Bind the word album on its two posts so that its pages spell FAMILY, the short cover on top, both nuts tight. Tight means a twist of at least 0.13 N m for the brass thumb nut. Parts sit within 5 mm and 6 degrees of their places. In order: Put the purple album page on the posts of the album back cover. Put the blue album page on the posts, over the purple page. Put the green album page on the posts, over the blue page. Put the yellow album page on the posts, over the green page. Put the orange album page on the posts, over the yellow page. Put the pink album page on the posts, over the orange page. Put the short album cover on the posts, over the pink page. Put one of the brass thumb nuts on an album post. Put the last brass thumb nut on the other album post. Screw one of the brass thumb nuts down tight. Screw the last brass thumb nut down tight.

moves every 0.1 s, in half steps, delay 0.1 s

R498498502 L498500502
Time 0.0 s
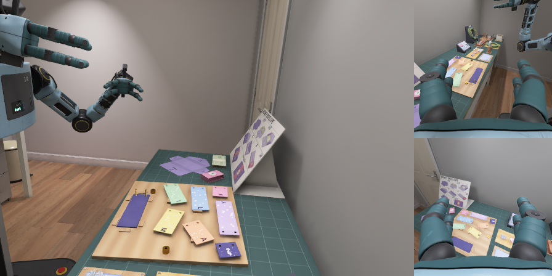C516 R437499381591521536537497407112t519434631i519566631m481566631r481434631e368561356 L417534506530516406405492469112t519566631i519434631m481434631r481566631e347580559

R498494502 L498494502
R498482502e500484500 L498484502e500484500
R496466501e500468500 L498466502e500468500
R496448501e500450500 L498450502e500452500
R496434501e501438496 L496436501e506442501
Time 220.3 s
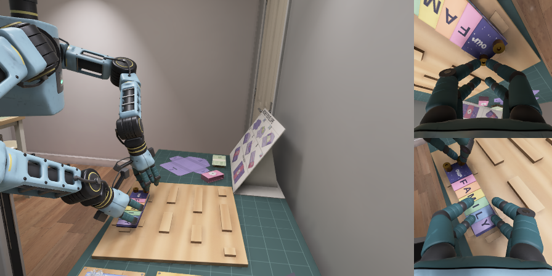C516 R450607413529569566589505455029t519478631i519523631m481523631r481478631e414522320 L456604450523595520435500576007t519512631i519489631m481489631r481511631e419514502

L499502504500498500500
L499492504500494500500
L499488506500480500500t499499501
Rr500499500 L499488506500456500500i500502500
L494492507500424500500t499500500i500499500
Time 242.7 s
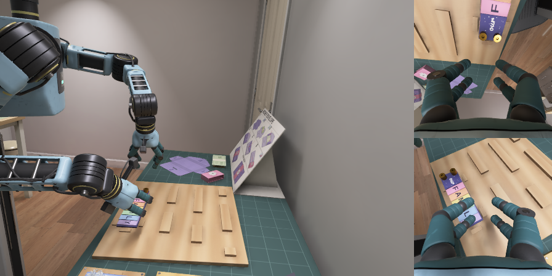C516 R458596406529569566589505455029t519478631i519523631m481522631r481478631e366551361 L452585455496595530401500488041t518529631i519472631m481472631r481528631e419510502

done
